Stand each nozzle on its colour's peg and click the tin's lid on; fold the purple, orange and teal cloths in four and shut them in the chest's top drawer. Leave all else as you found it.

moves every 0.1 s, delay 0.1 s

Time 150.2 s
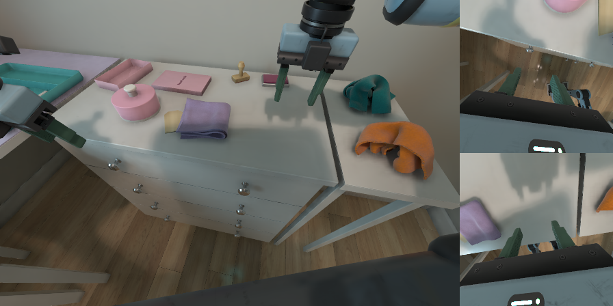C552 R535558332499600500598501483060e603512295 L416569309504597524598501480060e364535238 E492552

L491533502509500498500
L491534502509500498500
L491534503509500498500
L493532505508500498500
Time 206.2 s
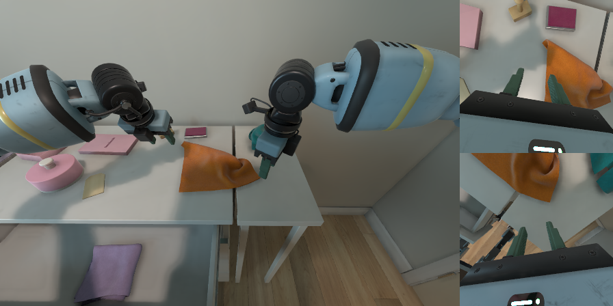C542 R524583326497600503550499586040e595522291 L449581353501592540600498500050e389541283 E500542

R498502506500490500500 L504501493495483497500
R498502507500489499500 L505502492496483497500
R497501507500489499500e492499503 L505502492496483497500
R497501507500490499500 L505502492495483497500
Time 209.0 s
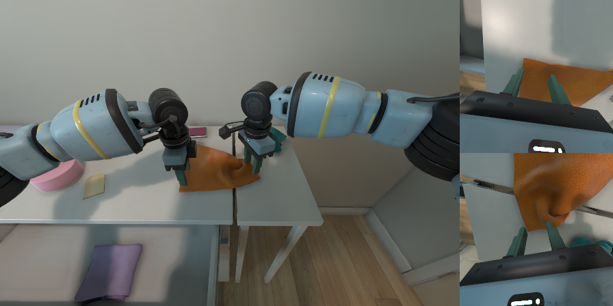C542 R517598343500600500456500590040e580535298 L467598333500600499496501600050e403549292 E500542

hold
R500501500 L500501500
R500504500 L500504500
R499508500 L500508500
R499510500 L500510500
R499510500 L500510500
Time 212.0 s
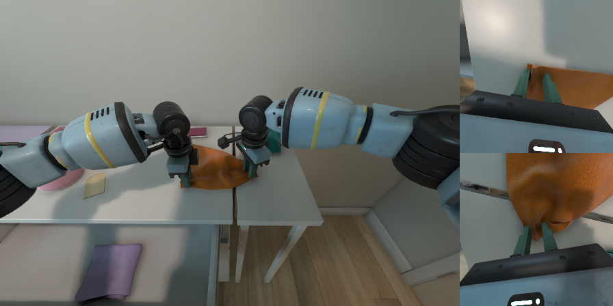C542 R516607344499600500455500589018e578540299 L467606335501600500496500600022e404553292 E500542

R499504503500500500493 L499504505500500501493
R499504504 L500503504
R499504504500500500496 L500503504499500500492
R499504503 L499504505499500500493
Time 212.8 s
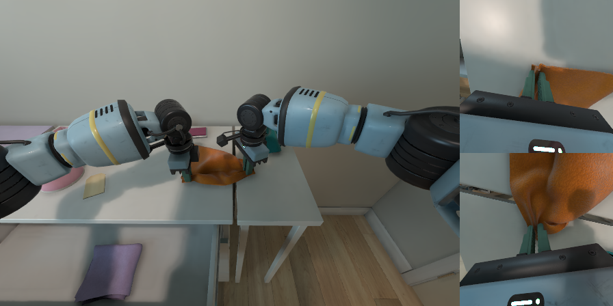C542 R515607346499600500455500589007e576541300 L467606338501600500496500600008e406553293 E500542

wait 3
L499503501
hold
hold
R500497501500502499500 L499497501
R500490501500505499500 L499490501
R500481501500507500500 L499481501
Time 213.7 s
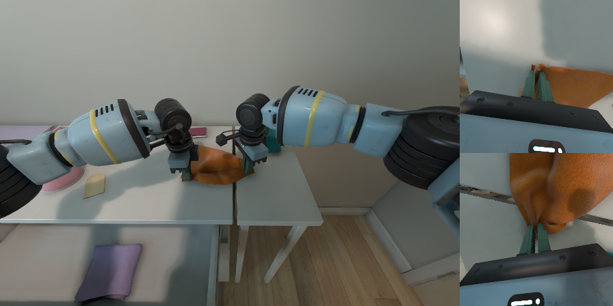C542 R514606346500600500457500590007e575540300 L467604339500600500496500600008e406552292 E500542

R499475499500508500500 L499474500500500501500
R497473498500508500500 L497472499
R495473497501508500500 L494474500501500500500
R493474497501507500500e498483499 L491474500
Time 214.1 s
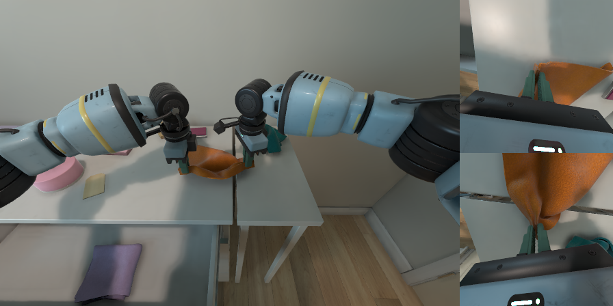C542 R514595346500600500468500595007e575534299 L466594339499600500496500600008e405547292 E500542

R492474496501507500500e497483497 L490474499502500500500
R492474496502507500500e497484497 L489474499
R492475495502507501500e497486498 L489475499501500500500
R492475495501507501500e497486497 L489474499501500500500
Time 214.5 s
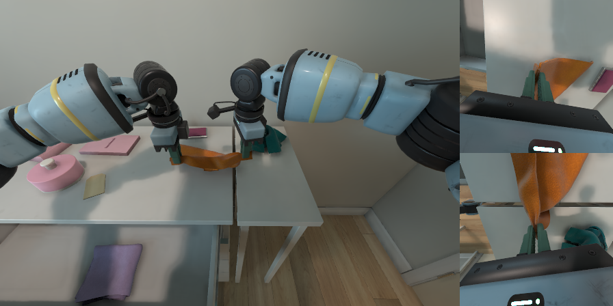C542 R510584344500600503478497598007e574527298 L462583338500600503496497600008e401541291 E500542

R491474495501507500500 L490474498502500500500
R490477493502505500500 L489477495502500501500
R489477491502504500500 L488477495502500500500e488482492
R489478489502504500500 L488477493502501500500e488478490
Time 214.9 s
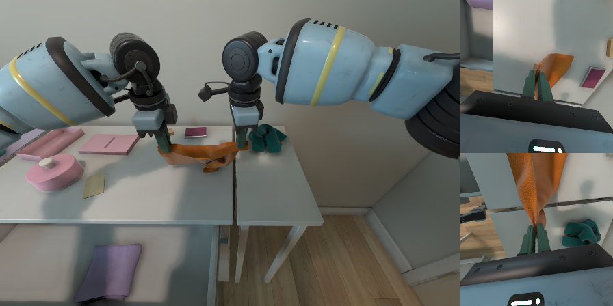C542 R506573341500600506487494599007e572521297 L457572337499600506496494600008e397535288 E500542

R488479489502504500500 L487478492502501500500e488482490
R487478489502503501500 L487478492502501500500
R487480488502503501500 L486480492502501500500e488486489
R488478488502503500500 L487478492502501500500e489481488
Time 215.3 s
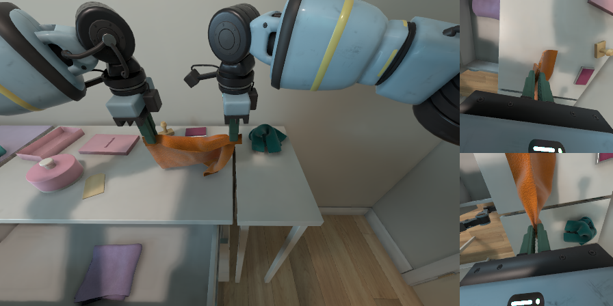C542 R501564337500600509492491599007e569516295 L451562333500600509498491600008e392528283 E500542

R488479488502504500500 L487478491502500501500
R487478488502504500500 L487478491502500500500
R488480488502503500500 L487480491502501500500e490488488
R488480486502502500500 L487480489502501500500e488483484
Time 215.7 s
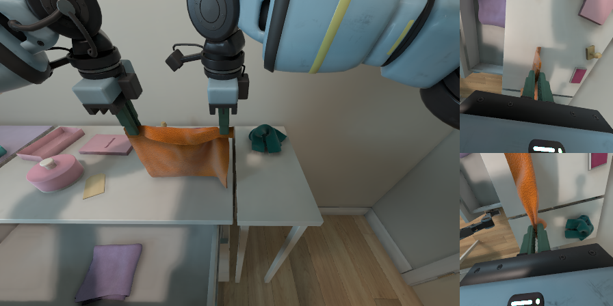C542 R496555331500599512498488599007e565510293 L446553329500599512499488599008e387523278 E500542

R488482484502502500500 L488482486503501500500
R489485484502501500500 L490485485
R491489485502500500500 L491488486502500500500
R494492488502500500500 L494492489
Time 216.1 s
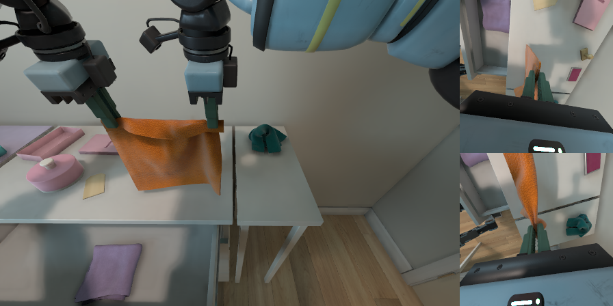C542 R491548325501599515500485599007e563506291 L441546324500599516500484599008e382519273 E500542

R496495492 L496494491
R498498496 L498497495
R499499499e501496497
hold
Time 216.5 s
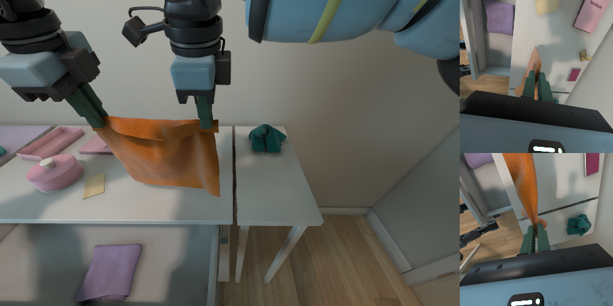C542 R489546322501599517500483599007e562504290 L439544320500599517500483599008e381519271 E500542

L500500501501500500500
hold
L500500500
hold
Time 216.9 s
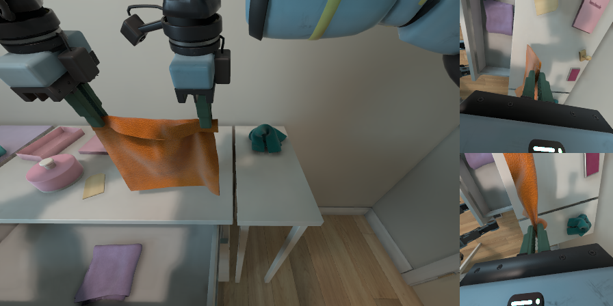C542 R489545322501599517500483599007e562504290 L439544320500598517500483598008e381519271 E500542

hold
hold
hold
hold
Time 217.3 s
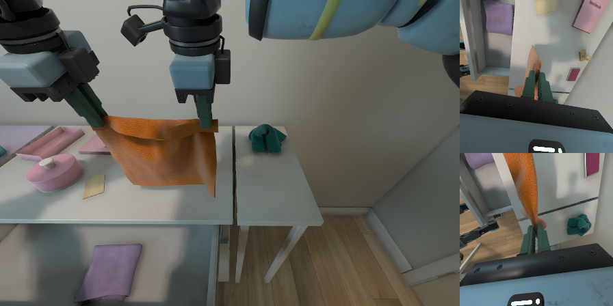C542 R489545322501599517500483599007e562504290 L439544320500598517500483598008e381519271 E500542

hold
hold
hold
hold
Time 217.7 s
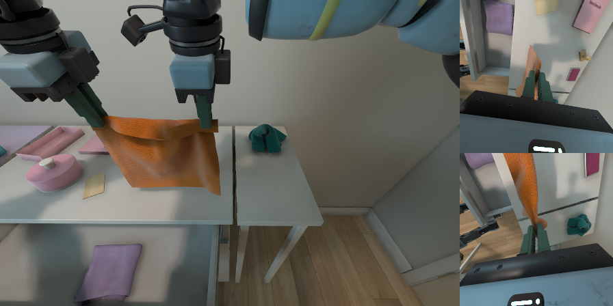C542 R489545322501599517500483599007e562504290 L439544320500598517500483598008e381519271 E500542

hold
hold
hold
hold
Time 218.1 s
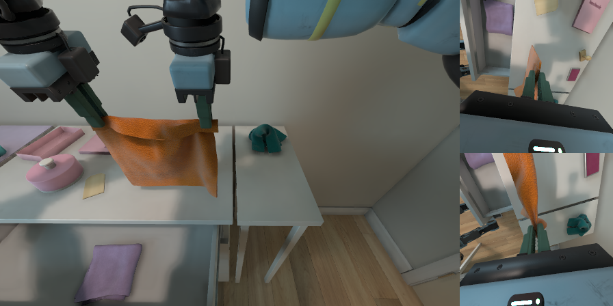C542 R489545322501599517500483599007e562504290 L439544320500598517500483598008e381519271 E500542

hold
hold
hold
hold
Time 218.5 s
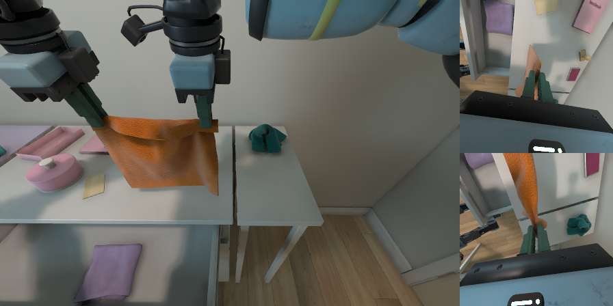C542 R489545322501599517500483599007e562504290 L439544320500598517500483598008e381519271 E500542

hold
hold
hold
hold
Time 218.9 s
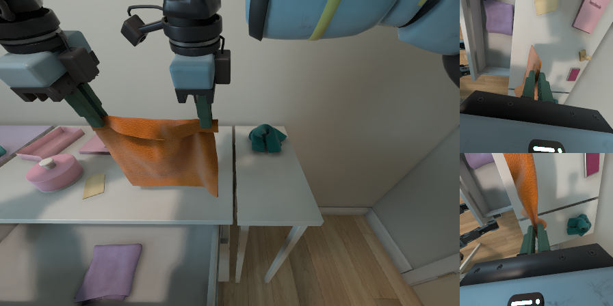C542 R489545322501599517500483599007e562504290 L439544320500598517500483598008e381519271 E500542

hold
hold
hold
hold
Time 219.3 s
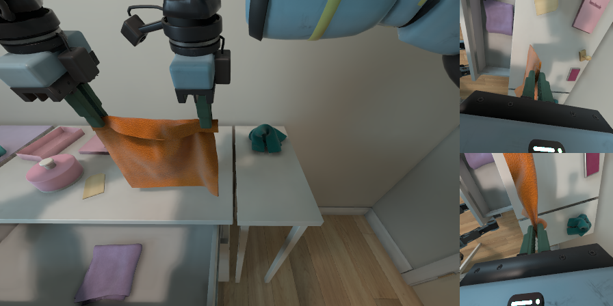C542 R489545322501599517500483599007e562504290 L439544320500598517500483598008e381519271 E500542

hold
hold
hold
hold
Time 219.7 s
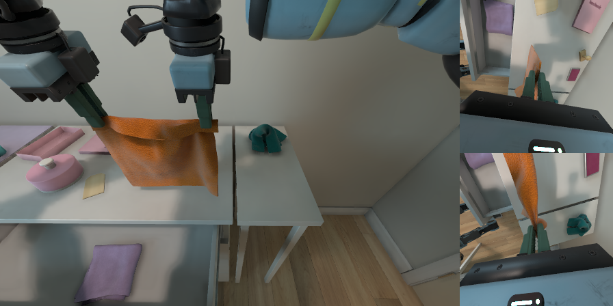C542 R489545322501599517500483599007e562504290 L439544320500598517500483598008e381519271 E500542

hold
hold
hold
hold
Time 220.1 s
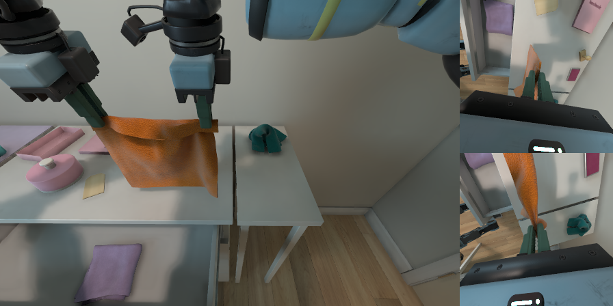C542 R489545322501599517500483599007e562504290 L439544320500598517500483598008e381519271 E500542

hold
hold
hold
hold
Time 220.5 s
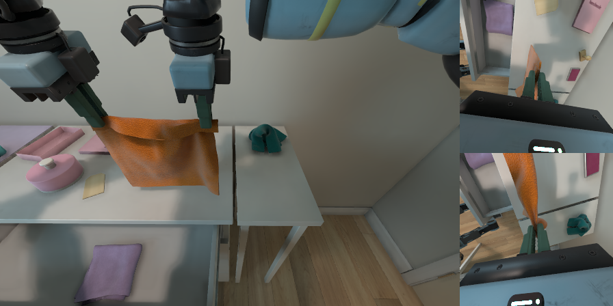C542 R489545322501599517500483599007e562504290 L439544320500598517500483598008e381519271 E500542

hold
hold
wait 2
R500501499 L500501499
R500504496 L500504497
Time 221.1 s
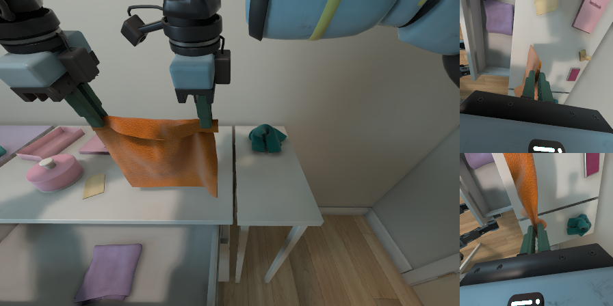C542 R489545322501599517500483599007e562504290 L439544320500598517500483598008e381519271 E500542

R500508493 L500508493
R501512490501500501500 L500512489
R501515487 L500514487
R500515489 L500515489
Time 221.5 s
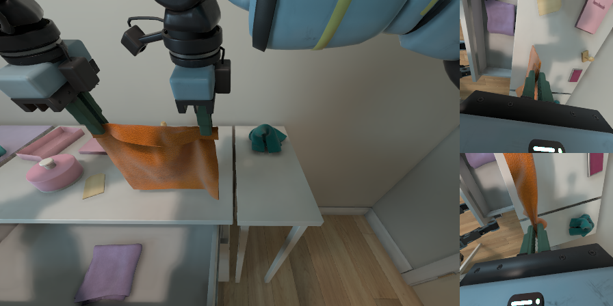C542 R490549318500598518500482598007e565505290 L439548317500598517500483598008e378521269 E500542

R500516493 L500517494
R500516501501500500500 L499517501501500500500
R500517508502500500500 L500516507502500500500e498504499
R500516512502500500500 L500516512502500500500
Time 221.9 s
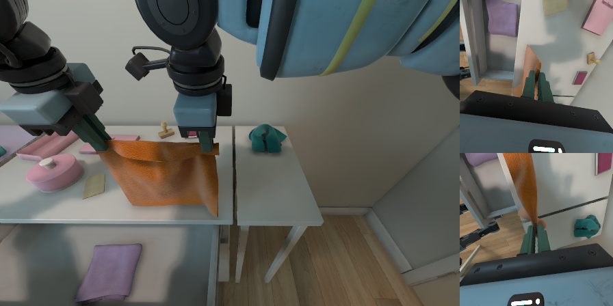C542 R490556317500598519500481598007e566508292 L439555315500598519500481598008e376524268 E500542

R500515515502500500500 L500516515502500500500
R500515517503500500500e499506503 L500516517503500500500
R500515518503500500500e499504502 L500514517503500500500
R500514518504500500500 L500514517503500500500
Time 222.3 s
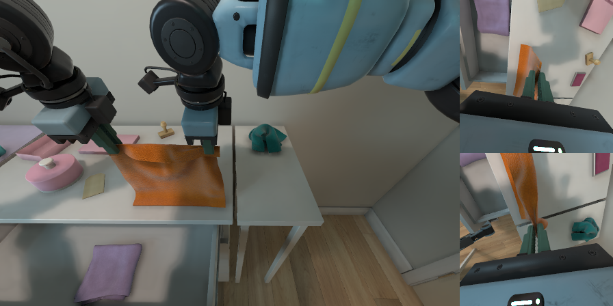C542 R490563323500597522500478597007e565511293 L439562322500598522500478598008e377527270 E500542

R500513518504500500500 L500514518504500500500
R500513518503500500500 L500514519504500500500
R500513519503500500500 L500513519504500500500
R500514518504500500500 L500514518504500500500
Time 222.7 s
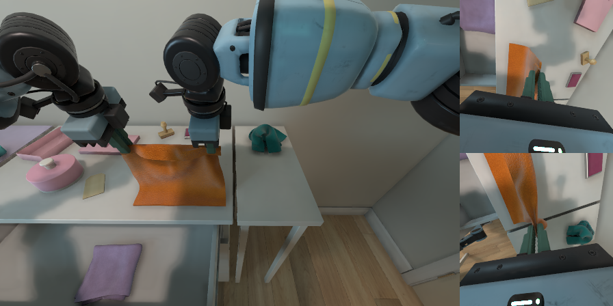C542 R490569331500596527500473596007e564515295 L439568330500596527500473596008e378530272 E500542

R500514518504500500500 L500514517503500500500
R500514518504500500500 L500514517503500500500
R500514518504500500500 L500514518504500500500
R501514518504500500500 L500514518504500500500
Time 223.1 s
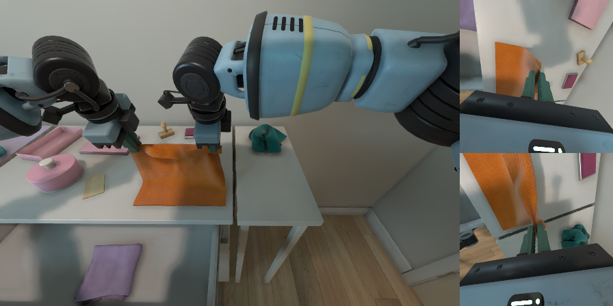C542 R490575339500595532500468595007e563519296 L439574337500595531500469595008e380533274 E500542

R500514518503500500500e496507502 L500514517504500500500
R500514517503500500500e496505501 L500514517504500500500
R500514517504500500500 L500515517504500500500
R500514517504500500500 L500514517504500500500
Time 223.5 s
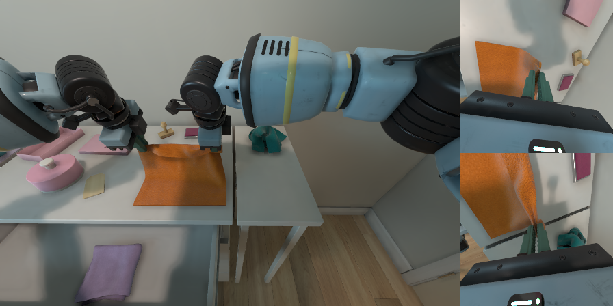C542 R490581346500593537500463593007e561522297 L439580345500593536499464593008e381536276 E500542

R500514518504500500500 L500514518504500500500
R500514518503500500500 L500514518e505505505
R500514518502500500500 L500514517502500500500e507502506
R500514517502500500500 L500514517502500500500e506505506
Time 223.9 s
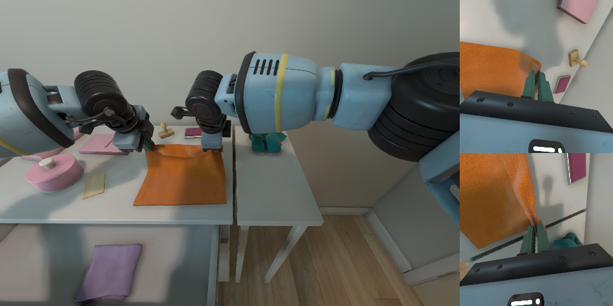C542 R490588354500591541500459591007e558527298 L439586353500591540499460591008e384539279 E500542

R500513517 L500514517502500500500e506508506
R501514516502500500500 L500514515e507507506
R500507515 L501507515502500500500
R500509510 L500509510
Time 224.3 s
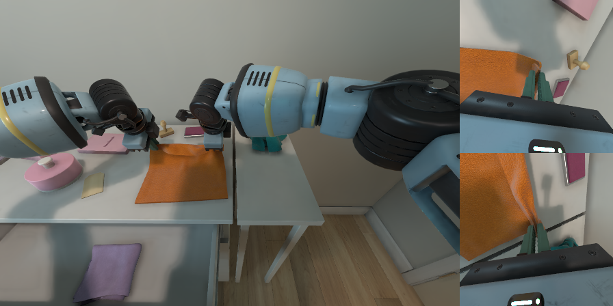C542 R490593361500590543500457590007e555531299 L439592360500591542499458591008e387541281 E500542

R500507507501500500500 L500508506501500500500
R500502504
L500500501
hold
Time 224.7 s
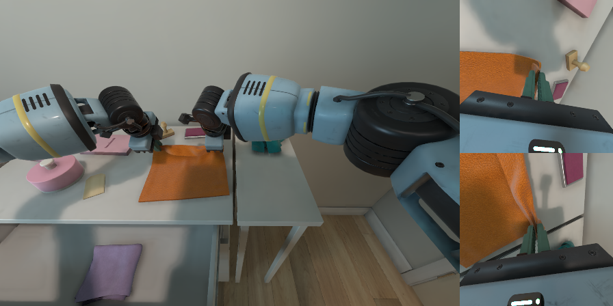C542 R489596364500590544500456590007e554533299 L439594362499590543499457590008e388542282 E500542

hold
hold
R500498497499500500500 L500498496499500500500
R501495493497500500500 L500495493498500500500
R501492490496499500500 L500492489496500500500
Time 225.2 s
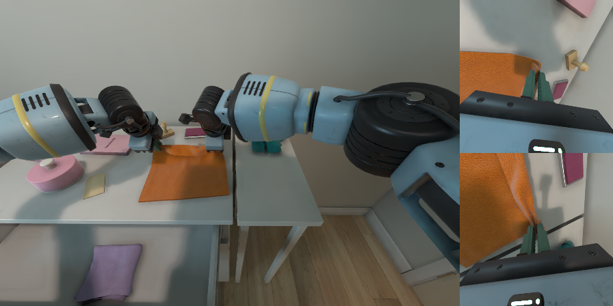C542 R490595363500590543500457590007e555532299 L439594361500590543499457590008e387542282 E500542

R501491488495499500500 L501491487495500500500
R501491486494499500500 L501491486495499500500
R501492486494499500500 L501493485494499500500
R502494485493499500500 L500495484493499500500
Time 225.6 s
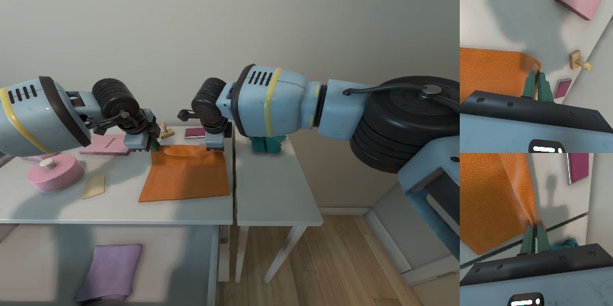C542 R490591358499593536498464593007e557530299 L439590356499593536499464593008e386540281 E500542

R502496484492498500500 L500497483492499500500
R502499484492498500500 L501498483492498499500
R502501484492498500500 L501500482492498499500
R501502484492499500500 L501502482492498500500
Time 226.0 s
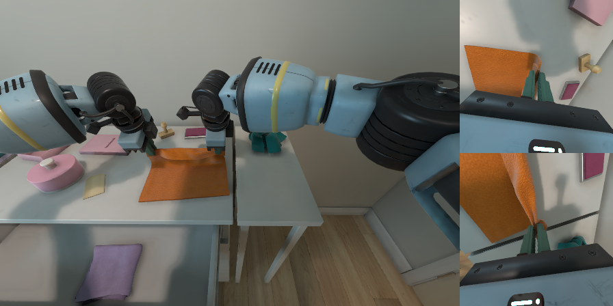C542 R491590351499597525496475597006e559530299 L440589349500597526496474597008e386539280 E500542

R501502484492499499500e501498499 L500503483492499500500
R502504484492498499500 L501504484492499500500
R502506485493498500500 L501506484493498500500
R502509486494498500500 L501508484494498500500
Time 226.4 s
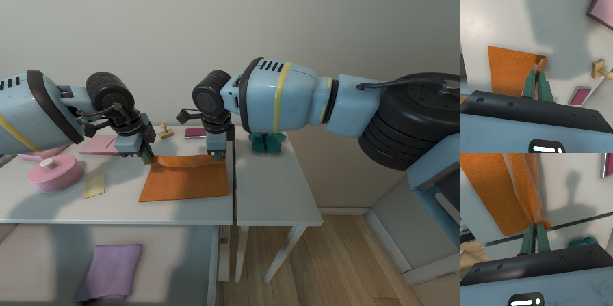C542 R492592344499599514494486599006e560531299 L440591341499599514494486599008e385539280 E500542

R502508486494498499500 L500509484494498499500
R501509485494499499500 L500510485494498499500
R501510486495499500500 L500510486494499500500
R501510489495499500500 L500509487495499500500
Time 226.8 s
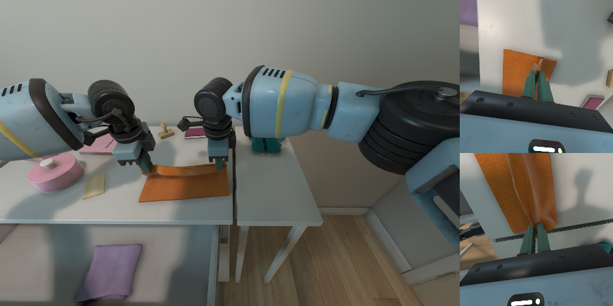C542 R492595338500600505491495599006e562534300 L440594335500600506491494599008e384541280 E500542

R501508491496499500500 L501508489496499500500
R501507493497500499500 L500507492
R501505495498500499500 L500505495498500500500
L500503498
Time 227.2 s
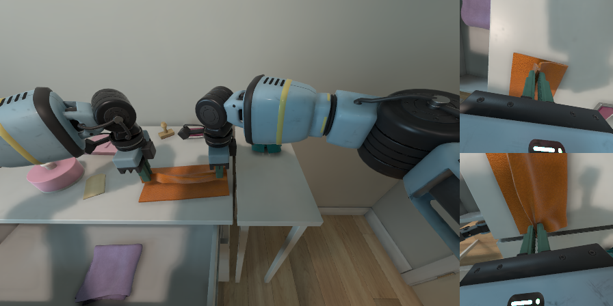C542 R493599334500600500491500600006e562536300 L441598330500600501491499600008e384542279 E500542

hold
R500500500
hold
L500500500
R500502500 L500502500
R500504500 L500504500
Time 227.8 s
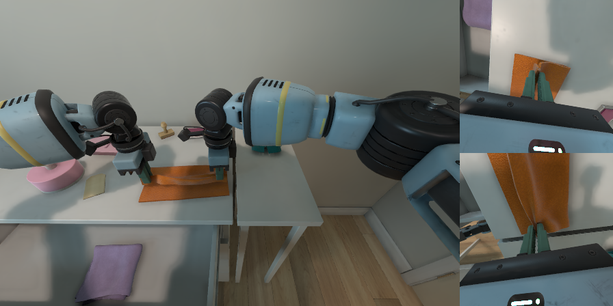C542 R493599334500600500490500600006e562536300 L441598330500600500491500600008e384543279 E500542

R500507500 L500506500
R500508500 L500508501
R500509500e501501500 L500509501e500500500
R500509500 L500508500
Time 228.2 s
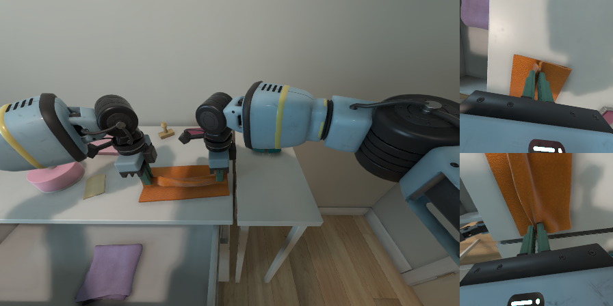C542 R493602334500600500490500600006e562537300 L441601330500600500491500600008e384543279 E500542

R500508500 L500507500
R500506500 L500506501
R500505500 L500506501
R500504500 L500504500
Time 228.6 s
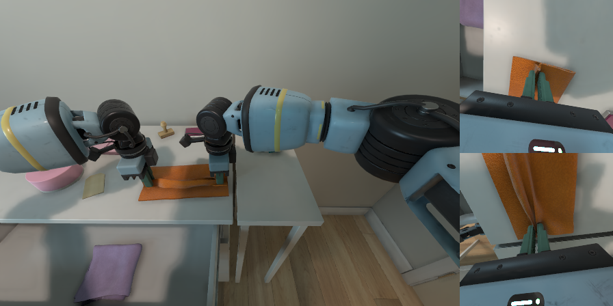C542 R493605334500600500490500600006e562538300 L441603330500600500491500600008e384544279 E500542

hold
hold
R500501500500500501500
hold
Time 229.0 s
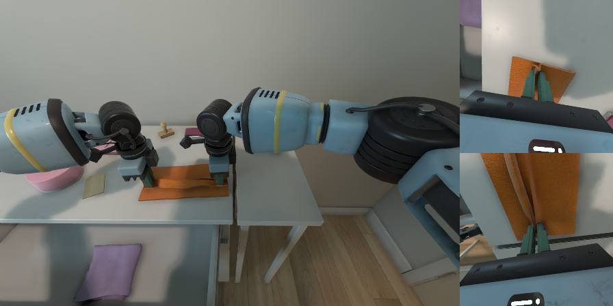C542 R493605334500600500490500600006e562538300 L441604330500600500491500600008e384544279 E500542

hold
hold
R500501498500500500508 L500501498500499500508
R501501497500500500515 L500501496500499499517
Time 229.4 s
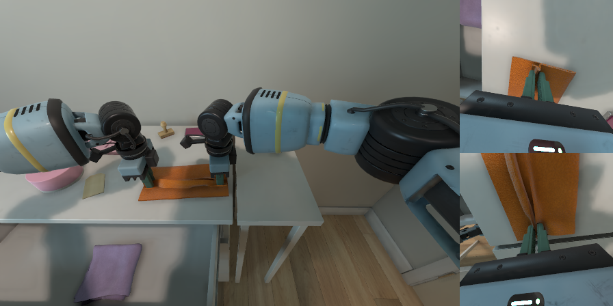C542 R493605334499600500490500600006e562538300 L441604330500600500490500600010e384544279 E500542

R501501496 L500501495
R500501496500500500508 L500500495500500500508
R500501496 L500500495
R501500496500500500508 L500500496500500500509
